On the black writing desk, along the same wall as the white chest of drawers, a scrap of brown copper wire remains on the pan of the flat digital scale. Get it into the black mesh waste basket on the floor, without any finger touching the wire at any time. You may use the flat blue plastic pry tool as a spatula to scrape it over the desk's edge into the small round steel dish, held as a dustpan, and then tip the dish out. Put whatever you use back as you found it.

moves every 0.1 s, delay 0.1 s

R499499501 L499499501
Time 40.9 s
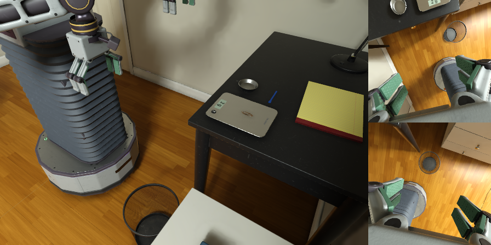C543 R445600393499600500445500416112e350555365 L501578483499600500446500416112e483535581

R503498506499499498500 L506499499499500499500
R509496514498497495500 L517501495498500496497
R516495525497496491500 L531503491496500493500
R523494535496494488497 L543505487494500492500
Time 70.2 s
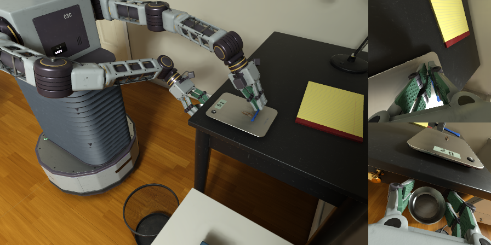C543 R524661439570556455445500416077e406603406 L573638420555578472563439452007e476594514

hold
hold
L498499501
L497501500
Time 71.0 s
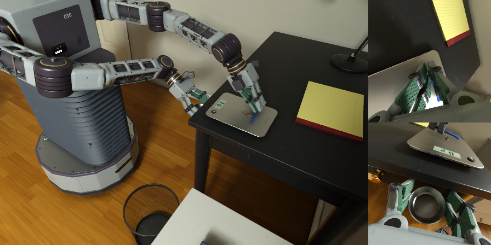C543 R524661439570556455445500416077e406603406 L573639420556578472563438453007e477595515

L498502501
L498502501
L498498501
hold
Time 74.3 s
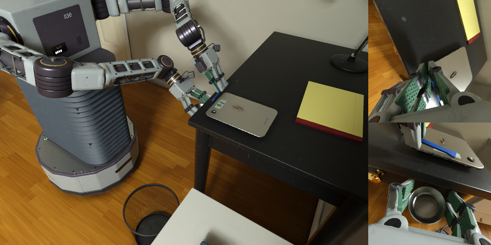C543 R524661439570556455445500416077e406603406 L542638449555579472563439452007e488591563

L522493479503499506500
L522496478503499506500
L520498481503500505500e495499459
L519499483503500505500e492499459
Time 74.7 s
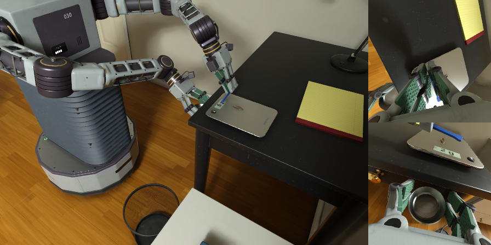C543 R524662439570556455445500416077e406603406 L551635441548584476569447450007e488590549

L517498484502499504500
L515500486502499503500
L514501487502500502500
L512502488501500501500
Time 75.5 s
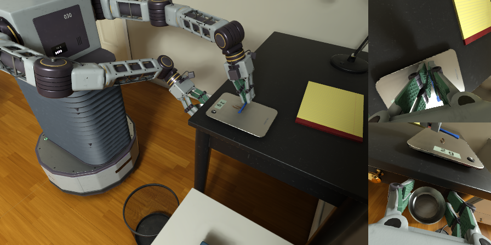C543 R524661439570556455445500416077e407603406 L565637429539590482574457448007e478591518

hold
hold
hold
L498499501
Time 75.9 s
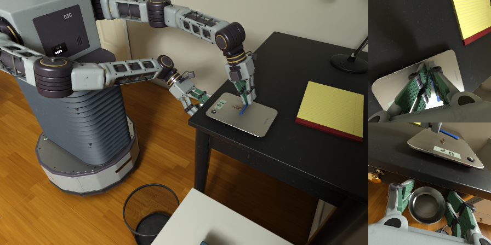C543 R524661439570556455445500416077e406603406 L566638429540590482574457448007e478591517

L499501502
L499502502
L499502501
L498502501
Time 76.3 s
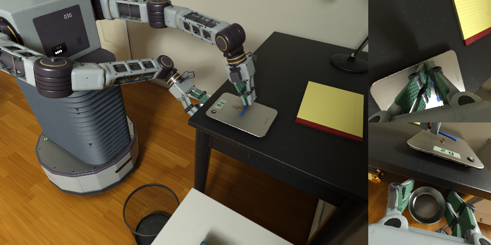C543 R524661439570556455445500416077e406603406 L566639429540590482574457448007e478592517

L497502501
L497502501
L498502501
L498498501
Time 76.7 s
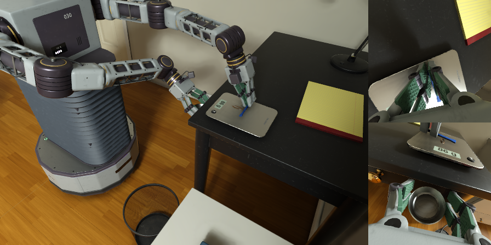C543 R524661439570556455445500416077e406603406 L566640429540590481573456448007e478593517

hold
hold
hold
hold
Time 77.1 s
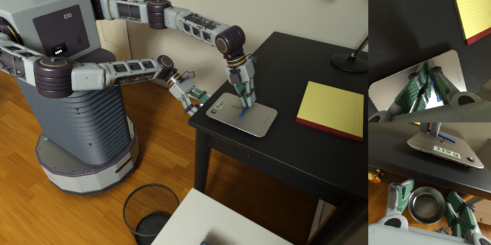C543 R524661439570556455445500416077e406603406 L566640429540590482574457448007e478593517

hold
L495498505501500502500
L491499510502500505500
L489499514503499507500
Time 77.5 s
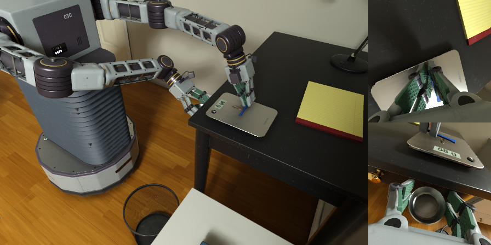C543 R524661439570556455445500416077e407603406 L565640430538591483575459448007e478593517

L487499517504499508500
L484499518504500510500
L484500520505500511500
L484500521505499511500
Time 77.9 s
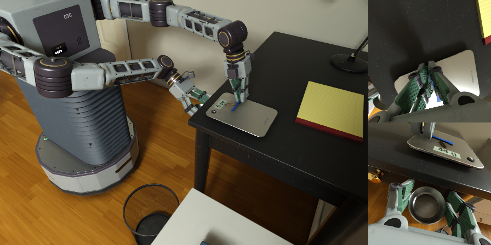C543 R524661439570556455445500416077e406603406 L560641437525596488580472446007e480592520

L483499520504500510500
L482499518503500506500
L481498515
L480498513e509500526
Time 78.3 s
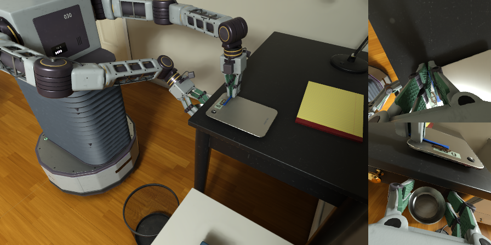C543 R524661439570556455445500416077e406603406 L553641445515599493582484446007e483593527

L480498512
L482498511
L485498509
L490498505
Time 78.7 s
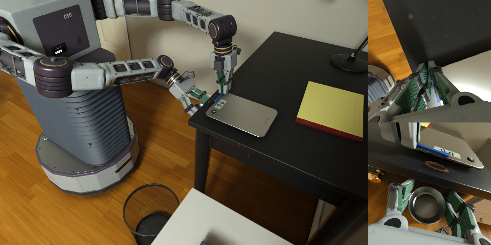C543 R524661439570556455445500416077e406603406 L546641450515599493582484446007e487593540

L495498502
hold
hold
hold
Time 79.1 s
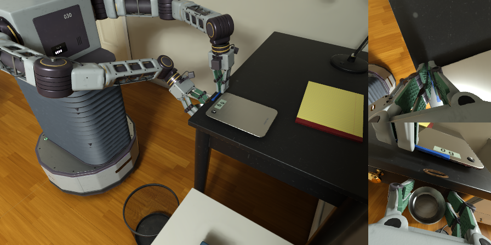C543 R524661439570556455445500416077e406603406 L544641451514599493583485446007e487593543

hold
L500498499
hold
hold
hold
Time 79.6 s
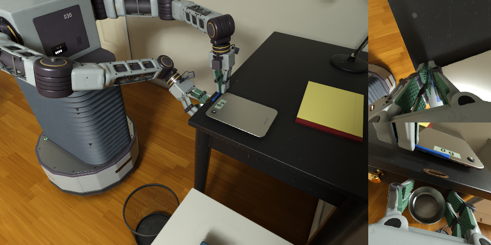C543 R524661439570556455445500416077e406603406 L545641451514599493583485446007e487593542

R501498504 L498495501504500498500
R504498508 L497492503509499497500
L496490503513499496500
R500498502 L497490504515499496500
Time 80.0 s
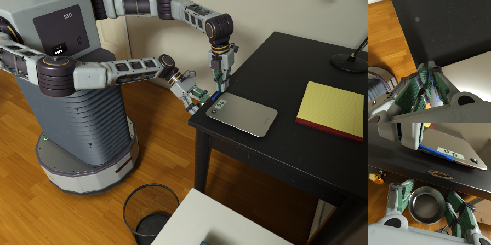C543 R525661441569556455445500416077e407603408 L544639452517599502583487445007e486592539

L496490503515499496500
L496491504514499496500
L496498503510500497500
L497505502505500498500
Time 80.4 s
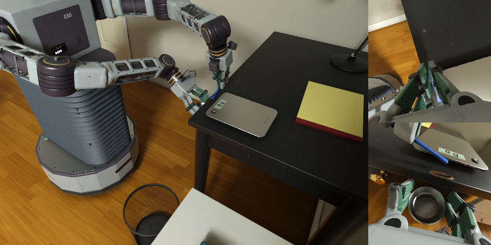C543 R525661441570556455445500416077e408603409 L543636453522595523583494444007e483588529

L494505504
L490501507
L488499507e503498509
L489499507
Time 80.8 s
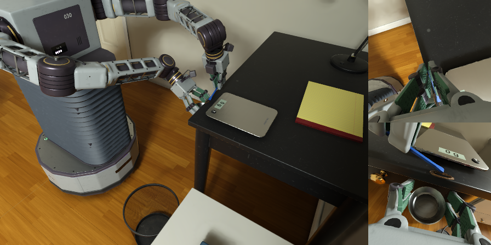C543 R525661441570556455445500416077e408603409 L540639455523594525583495444007e484589531

L493498504
L497498501
hold
hold
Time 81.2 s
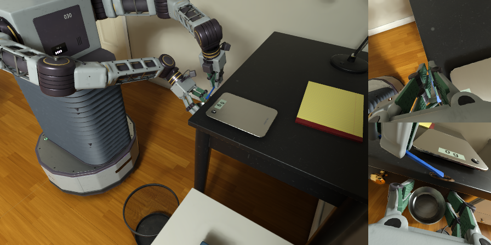C543 R525661441570556455445500416077e408603409 L538639456523594525583495444007e485588534

L502495498
L506493495
L507497494
L506502495
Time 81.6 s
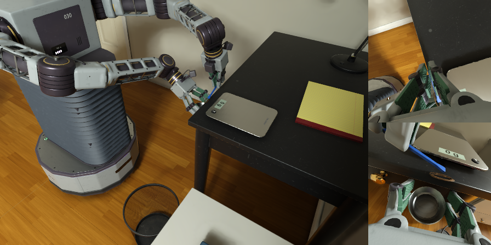C543 R525661441570556455445500416077e408603409 L541637455523594525583495444007e484587532

L502504498
L497503501
L493501504
L492499505
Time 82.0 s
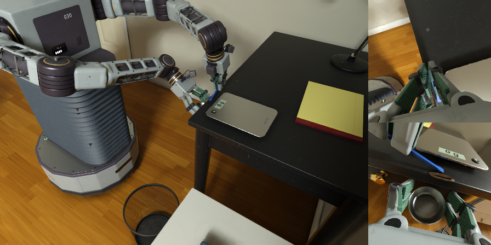C543 R525661441570556455445500416077e408603409 L541640454523594526583495444007e483588530

L492498505
L492498504
L494498503
hold
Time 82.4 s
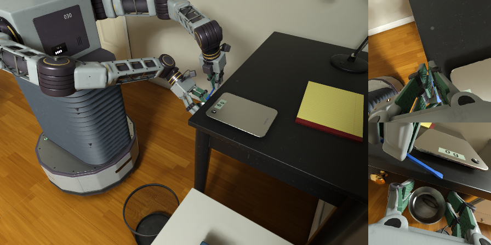C543 R525661441570556455445500416077e408603409 L538640456523594525583495444007e485589534

hold
hold
R489499506500501500500 L504488500498501498500
R477501512500503500500 L512477500494502495500
R466507514501506501500 L526475500490502493500
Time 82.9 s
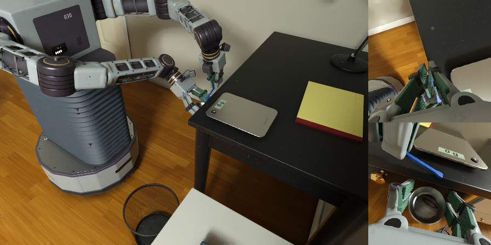C543 R524662442569556454445500417077e408603408 L539638456524594524582494443007e485588535

R459513511502510502500 L539481500488503491500e502495509
R462521499503514503500 L548489500488504491500e501498507
R468525487504517504500 L552494500488504490500
R472527480505517505500 L553499499487504490500
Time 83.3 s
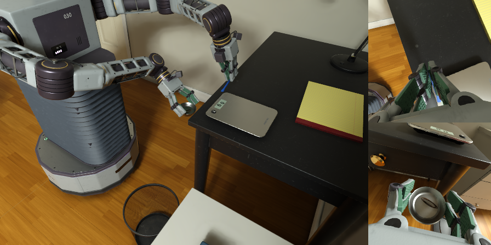C543 R508667446561559447434501425077e406606407 L555630457536593508578475443007e486585540

R474526479506517505500 L552499499487504490500
R475526479506517505500 L552499500487503490500
R476526479507517505500 L551501500487503490500
R478525478508517505500 L545512501489503491500
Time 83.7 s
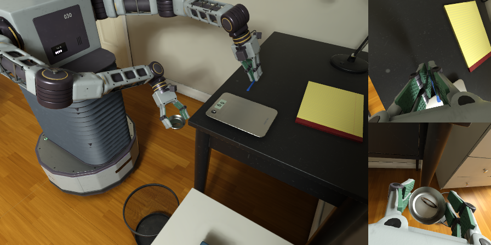C543 R497680437542567439417501444077e404612404 L579630456548587488570454445007e486589540

R479524477508516504500e490520493 L537523500491503493500
R480524477508516503500 L525526500494502495500
R482524477509516503500 L513521500497501496500
R483524477509515503500 L504515500
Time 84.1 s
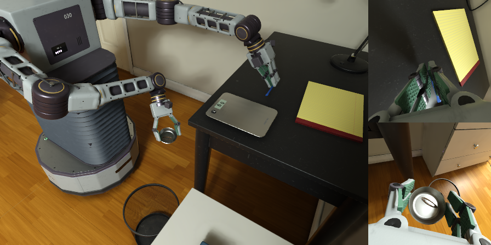C543 R488692427522577440406501467077e400620401 L596639456555580476563441450007e485596534

R483524477509515502500 L500511500499500498500
R484523476510515501500 L498505500
R485523476511515501500 L497501501500500500513
R486524476511515500500 L497499501500500500500
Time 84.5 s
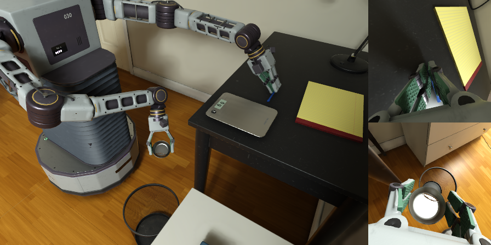C543 R481703417506585448400501490077e394626397 L598644456557578474562439450007e485599533

R487523475510514499500
R488523475510514499500 L497499501
R489523474510514498500
R490522474511515497500
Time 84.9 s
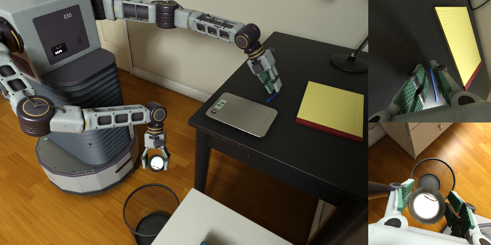C543 R475714406496593463401501513077e387631393 L598644456557578474562439451019e485599533

R490522475511514497500 L497498501
R491522476511513497500 L495491502
R492521478511513496500e494507498 L493482504e502491505
R493517483513511494500e485513496 L494474508
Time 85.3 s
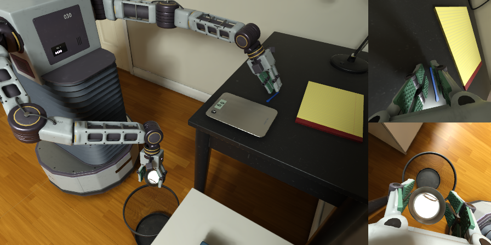C543 R471725395493598480406501535077e381636389 L597643456557578474562439450020e485599535

R496513489514508492500 L497469513
R496513494515506492500 L501468518
R499509498515505491500 L504465520
R499508499515504491500 L504473518
